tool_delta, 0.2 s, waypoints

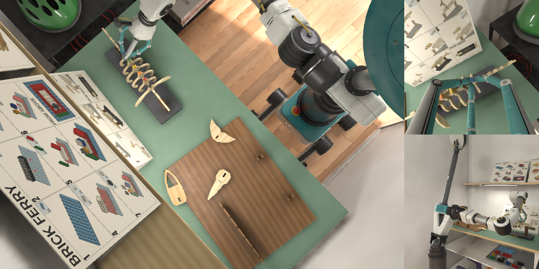R -259 1314 424, -46 85 -27, 25 41 88, 7, tips 0 -9 199, 12 6 200, -7 3 198. Base. Camera 1468, 0 99 12, 100 0 0

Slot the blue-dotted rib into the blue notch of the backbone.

R500500500500500500507t500495501i503501500m496503501 B500500500
